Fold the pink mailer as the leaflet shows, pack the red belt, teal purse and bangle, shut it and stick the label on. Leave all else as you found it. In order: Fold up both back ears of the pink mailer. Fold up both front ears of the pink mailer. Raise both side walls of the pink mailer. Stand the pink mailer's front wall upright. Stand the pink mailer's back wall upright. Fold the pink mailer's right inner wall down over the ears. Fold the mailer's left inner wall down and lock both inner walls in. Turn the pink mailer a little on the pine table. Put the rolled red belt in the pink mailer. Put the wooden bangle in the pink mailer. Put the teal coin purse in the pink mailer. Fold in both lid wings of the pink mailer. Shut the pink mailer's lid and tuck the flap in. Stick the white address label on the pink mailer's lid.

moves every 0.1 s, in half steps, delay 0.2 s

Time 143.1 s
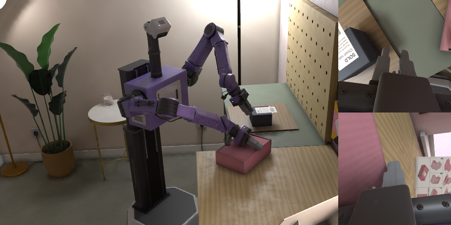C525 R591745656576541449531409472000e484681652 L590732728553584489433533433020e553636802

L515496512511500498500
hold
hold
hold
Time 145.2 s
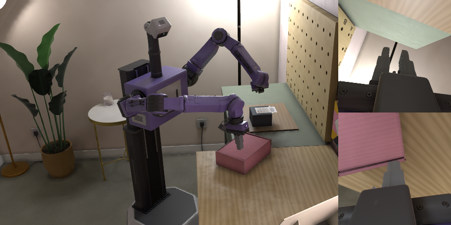C525 R561735641508600494573490433000e473672646 L615726793513561578402517502020e562644802

hold
hold
R498502499502500501500
hold
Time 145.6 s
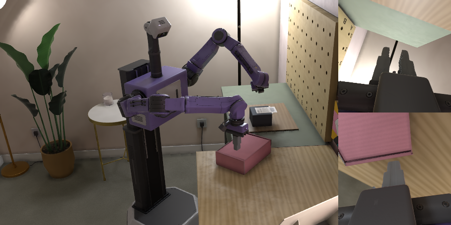C525 R559734641500600500574500432000e475674647 L615726793512561579401517503020e563644802

hold
B500500499
B500500493
B500500481
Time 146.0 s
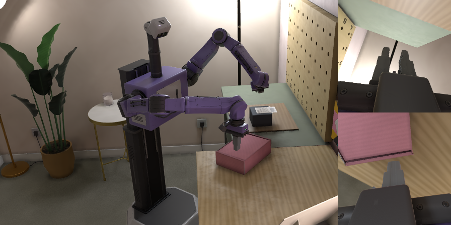C525 R559735641500600500574500432000e475674646 L615726793513560579401517503020e563644801

R499500497 B500500466
L500498496 B500500452
R495500496 L498498495 B500500441
B500500433
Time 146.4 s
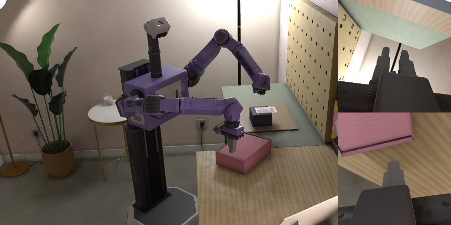C525 R551734635500600500569500428000e469674646 L617726783518561578402517509020e565644796

L499500497 B500500427
R498498499 B500500424
B500500423
B500500426
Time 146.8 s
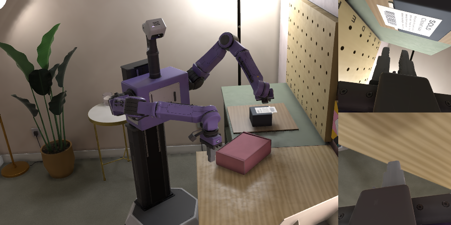C525 R523735619500600500553500415000e448674646 L618726750533561573406517529020e570644775

B500500431
B500500440
B500500450
L501500503 B500500462
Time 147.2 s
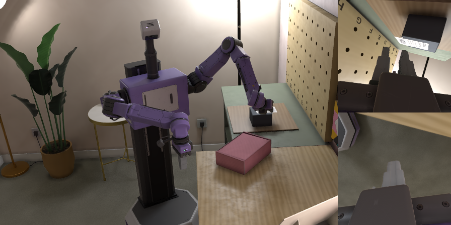C525 R495734609500600500536500407000e423674651 L614726720546560565413517546020e571644751

R504500501 B500500476
B500500490
R506500502 L502500505
hold
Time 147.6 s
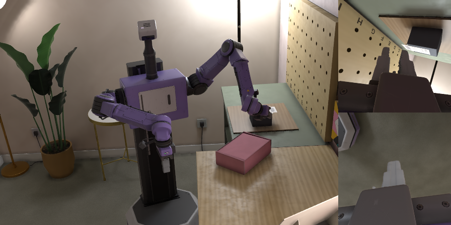C525 R477734605500600500525500403000e411674656 L608726702554560559419517556020e569644738

hold
hold
hold
hold
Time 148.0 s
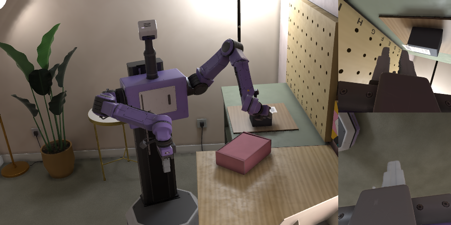C525 R478734606500600500525500403000e411674656 L608726702553561559419517556020e569644738

hold
L515498523520500516500
L531498548542500535500
L550496577564500556500e535536492
L561496594577500572500e541548488
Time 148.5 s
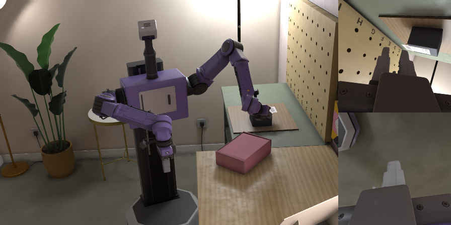C525 R478734606500600500525500403000e411674656 L608726703553560560419515557020e569644738

L566496602582498583500e543556482
L565496606582496589500e538560474
L563498603577494596500e526560459
L560502600571490600500e515562444
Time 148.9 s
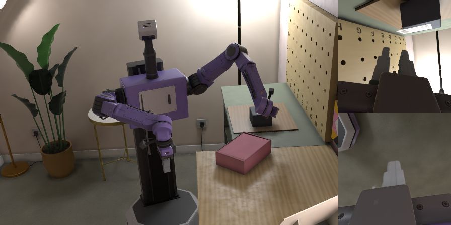C525 R478734606500600500525500403000e411674656 L617725716534548581422466553020e575651736

L558506595563486603500e509572431
L556506588557484603500e509584431
L550506572545482594500e509586442
L541506556535484577500e509580454
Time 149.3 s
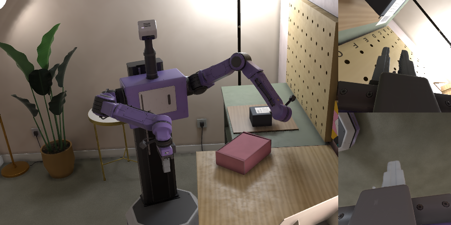C525 R478734606500600500525500403000e411674656 L625725730512527596448420529020e578661729

L525504535521490551500e507556471
L513502518511496528500
hold
hold
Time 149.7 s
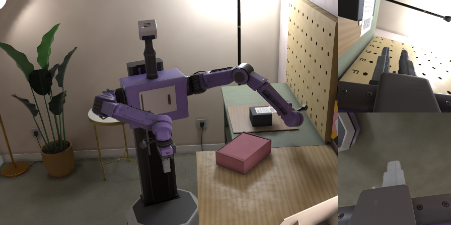C525 R478734606500600500525500403000e411674656 L634727742494502600495400502020e580673721

hold
L500500500500500500500
hold
hold
L500532504500492500500e502538484
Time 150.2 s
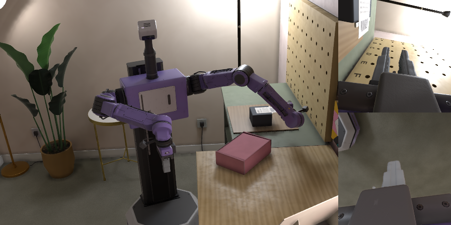C525 R478734606500600500525500403000e411674656 L634727743494500600500400500020e580675720

L503564508500486500500e504576474
L505596515500480500500e515614478
L505606521500478500500e517620496
L496584544500482500500
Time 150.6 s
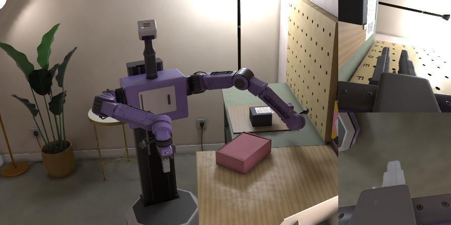C525 R477734606500600500525500403000e411674656 L634732743489500599500400500020e580679718

L490550565
L484520575
L483504573
L487500551
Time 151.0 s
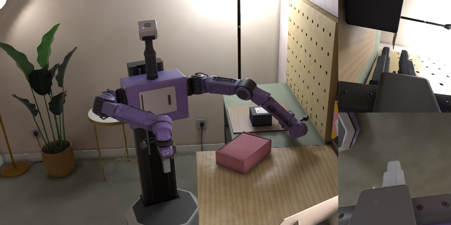C525 R478735606500600500525500403000e411674656 L634744750480499598500400499020e583693719

hold
hold
hold
L499498502
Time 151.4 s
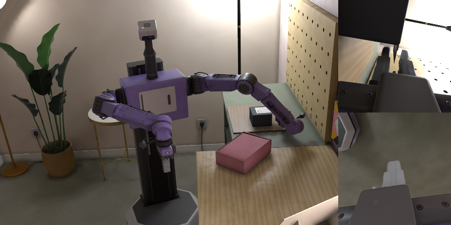C525 R478734606500600500525500403000e411674656 L632745758480500598500400500020e585687723

hold
L499500502500500500480
L500500500
hold
hold
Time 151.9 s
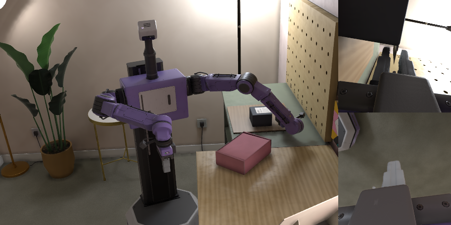C525 R478734606500600500525500403000e411674656 L632744758480500598500400500005e585687723

hold
hold
L500498500
L500492500499500491500
L498482499498500482500
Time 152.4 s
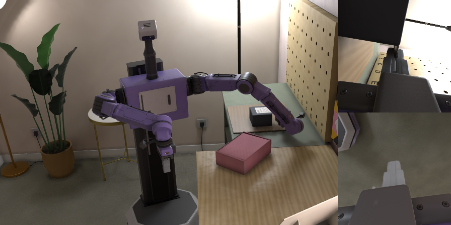C525 R478734606500600500525500403000e411674656 L632745758480500598500400500004e585687723

L496460500498500467500
L494434500498500454500
L492412499499500446500
L487396499498498444500
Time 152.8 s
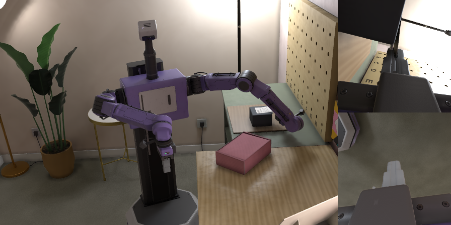C525 R478734606500600500525500403000e411674656 L632742758480502598492400501004e584684723

L472392496491490445500
L448396491481478448500
L405418475464456461500e432384515
L366442458446436473500e428386526
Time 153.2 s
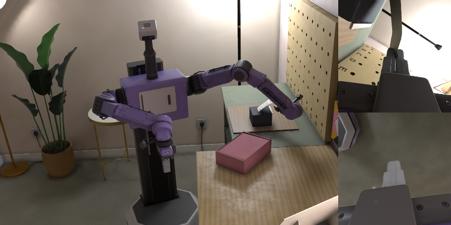C525 R478735606500600500525500403000e411674656 L630728758481510598464407502004e578669722

L339464433437420485500e427398528
L332474408435410490500e426414525
L336482386441406497500e432432521
L343484367446402501500e439444524
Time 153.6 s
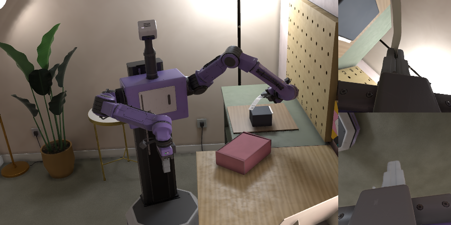C525 R478734606500600500525500403000e411674656 L609717751456540580444418511004e567650725

L356488351454400508500e454452532
L366490340461396513500
L380494332467392520500
L395496327475390527500
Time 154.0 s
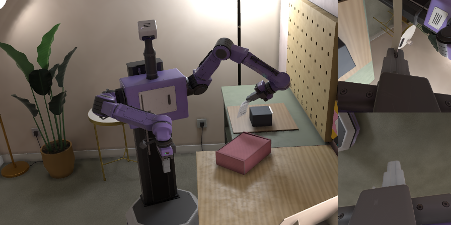C525 R478734606500600500525500403000e411674656 L585715731426558535439421503004e557640729

L412500327483388534500e494482538
L429502332488390543500e499490525
L450508344496392550500e509498516
L467512357502396556500e518504513
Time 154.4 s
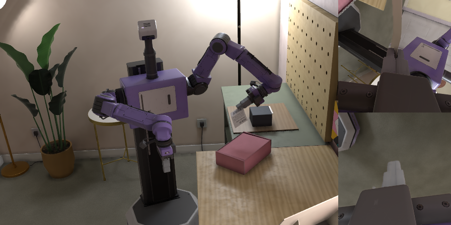C525 R478734606500600500525500403000e411674656 L570715708415551487451414485004e554635736

L484516374510400564500e527510514
L494520391513406567500e531512514
L502520411514418563500e529512513
L507518432514432554500e525510512
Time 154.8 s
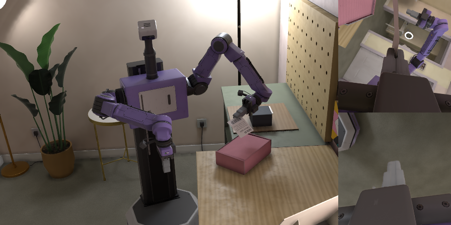C525 R478734606500600500525500403000e411674656 L563716683427525436497406467004e556635738

L506514457511456538500
hold
L501504492503490510500
hold
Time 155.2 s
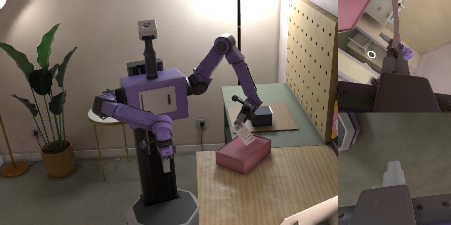C525 R478734606500600500525500403000e411674656 L564719673448513416534412466004e560637740

hold
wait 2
L497500497 B500500501
R504500501 B500500503
R506500500 L497500497 B500500505
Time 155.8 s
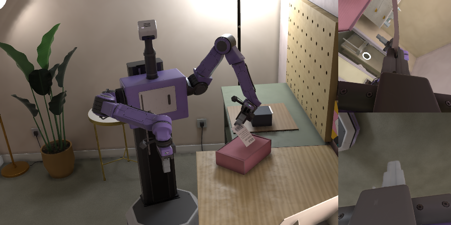C525 R478734606500600500525500403000e411674656 L564719672450512414537413466004e561637740

R510500502500498500500 L497500497 B500500507
R512500502 L496500494500502500500 B500500508
R512500502 L493500491 B500500510
R510500502500498500500 L490500488500504500500 B500500511
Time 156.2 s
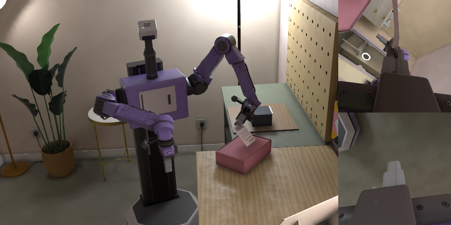C525 R480735606500600500526500403000e413674656 L564719673451512414537413467004e561637741

R510500502 L487500484500504500500 B500500513
R508500501500498500500 L484500481500506500500 B500500514
R510500502500498500500 L481500478500506500500 B500500515
R508500501 L480500475500508500500 B500500516
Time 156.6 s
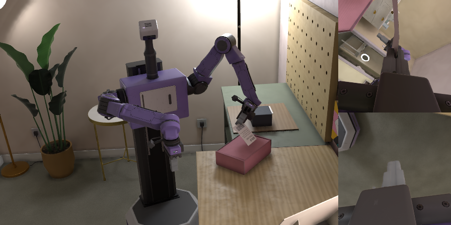C525 R486735607500600500529500404000e418674654 L566719674452512413538413467004e561638743

R508500501500498500500 L476500472500508500500e493502480 B500500517
R507500503 L475498469500508500500 B500500519
R507500503500498500500 L474498467500508500500 B500500520
R507500503 L472498466500510500500 B500500521
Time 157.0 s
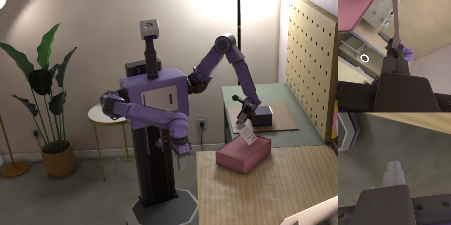C525 R495735609500600500535500407000e424674653 L567719676453512413538413467004e562638746

R507498503500498500500 L470500465500510500500 B500500521
R507500503 L467500462500510500500 B500500522
R506500502 L466500459500510500500e493506474 B500500523
R506500502 L465500457500512500500e492506471 B500500524
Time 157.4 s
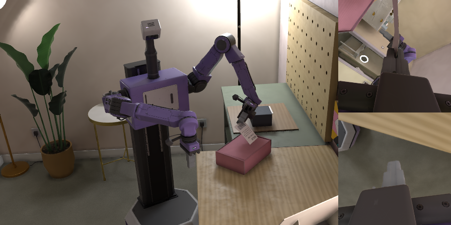C525 R505735612500600501542500409000e432674651 L568719677454512412539414468004e561639749

R506500502500498500500 L465500457500512500500e492506469 B500500525
L464500454500512500500e494506472 B500500525
R504500501 L462500453500512500500e494506472 B500500525
L461500451500512500500e492508469 B500500525
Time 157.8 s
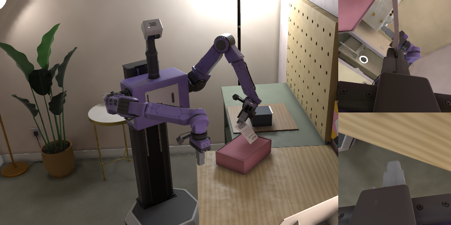C525 R515735615500600501548500412000e440675650 L568719678454512412539414468004e561640752

L461498451500514500500e492508469 B500500526
L459500450500514500500e492508469 B500500526
L461500451500514500500e492508469 B500500525
L459500450500514500500 B500500525
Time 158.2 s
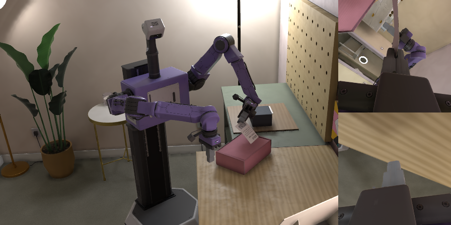C525 R528735621500600501556501417000e449675649 L569719678455512411539414468004e561641755

L459500450500514500500 B500500525
L459500450500514500500 B500500525
L461500451500512500500 B500500524
R498500499 L461498451500512500500e489510468 B500500523
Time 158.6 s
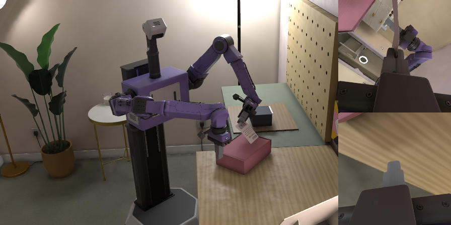C525 R538735626500600501562501421000e457675648 L569719678455512412539414468004e560642758

R496500499 L461498451500512500500e489510466 B500500523
R494498498 L460500453500512500500e489510466 B500500522
R495498496500502500500 L462500453500512500500e492510469 B500500521
R495500496 L463500456500512500500e494510472 B500500520
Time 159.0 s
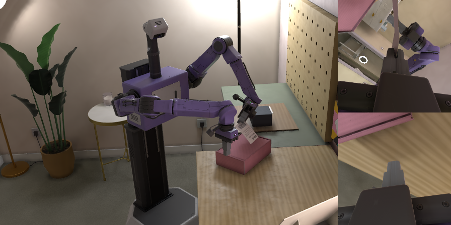C525 R547735632500600501567501426000e465675649 L568719678455512412539414468004e559644760

R495500496 L467500457500512500500e493510474 B500500519
R495500496 L468500460500512500500e493510474 B500500518
R495500496 L468500460500510500500 B500500517
R493500495500502500500 L469500463500510500500 B500500516
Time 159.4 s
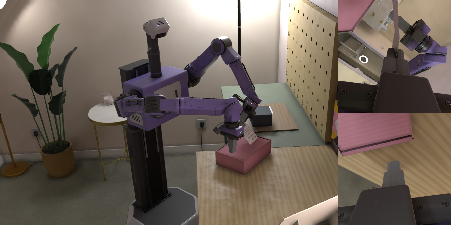C525 R553734636500600501570501429000e471674649 L568719677454512412539414468004e558645761

R493500495 L472498466500508500500 B500500514
R493500495 L473500469500508500500 B500500512
R493500495500502500500 L475500469500508500500 B500500511
R491498495 L476500472500508500500 B500500510
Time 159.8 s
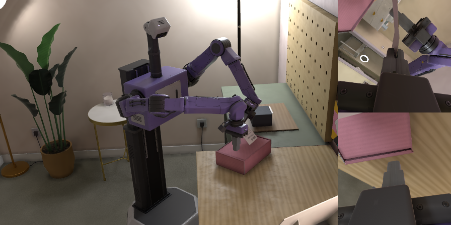C525 R558735640500600500573501432000e475674649 L567719676453512412538414467004e557647762

R491498495 L481498476 B500500509
R492498493500502500500 L482498480500506500500 B500500507
R492500493 L483500483e493504485 B500500505
R492500493500502500500 L487500484500504500500e493504485 B500500503
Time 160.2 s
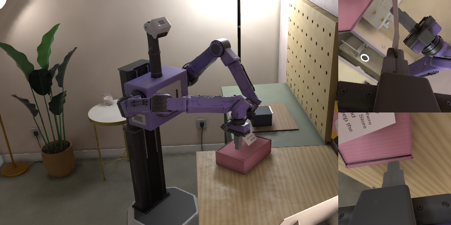C525 R561734643500600500575501434000e477674648 L566719675452512413538414467004e556648763

R492500493500502500500 L490500488498504499500 B500500502
R492500493 L492500488
R493500495500502500500 L494500493500502500500
R493500495 L494500493500502500500
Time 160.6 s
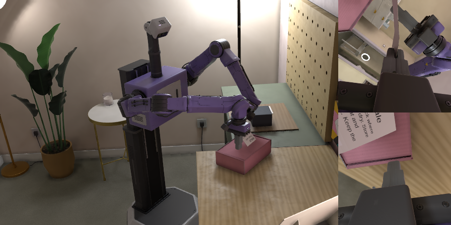C525 R561735643500600500575501434000e477674648 L565719673451512414538414467004e555649762

hold
hold
hold
hold
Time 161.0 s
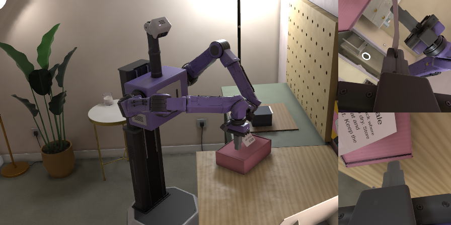C525 R560735642500600500574500433000e476673647 L564719672450512414537413466004e555649761

R506502507 L503522497
R511504515 L507544494
R519506522500502500500 L508558495
R527508530 L506556496
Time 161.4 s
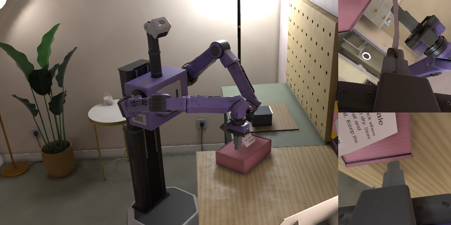C525 R560735642500600500574501433000e476673647 L564720672450512414537413466004e556650761

R540508547498502499500 L499546504505500504500e510526485
R551508564 L489536511509500510500e502514488
R558512571 L484532515517500517500
R557520569 L484528515521500523500
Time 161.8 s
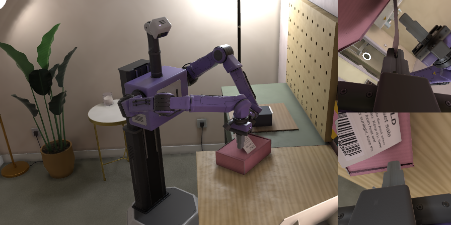C525 R565736647500600500574500433000e480674650 L565729671450512414538414466004e559656758

R548528555 L489526511524500526500
R534532539 L493524506526500527500
R521534523 L497522503524500526500
R511532511 L497520501523500524500
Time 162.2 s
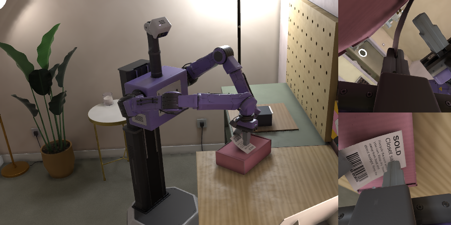C525 R573739657500600500574500432000e489677658 L562734673448515416548424457004e559657757

R503522503 L497514501515500516500
hold
hold
L500500500
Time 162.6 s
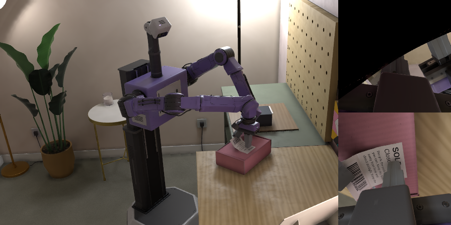C525 R575744659500600500574500432000e491680661 L562736674446518418556435449004e560658757

R500500500
hold
R500502500
R500510500
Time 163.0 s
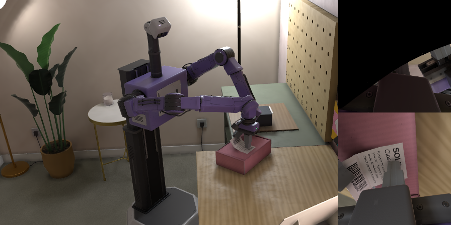C525 R575744659500600500574500432000e491680661 L562737674446518418557436448004e561658757

R500518500
R500524500
R500522500
R500516500
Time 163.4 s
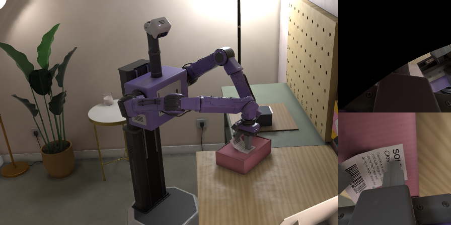C525 R575745659500600500574500432000e491680661 L562737674446518418557436448004e561658757

hold
hold
hold
L501494498501500503518
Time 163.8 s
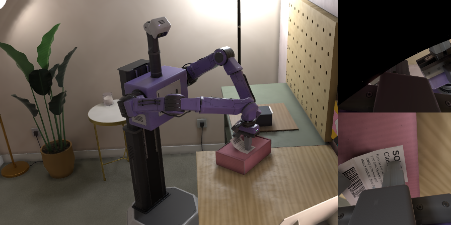C525 R575747659500600500574499432000e492681661 L562736674446518418557436448004e561658757

L503488499
L506484507
L515484516502500501500e496486509
L527484536e501484520
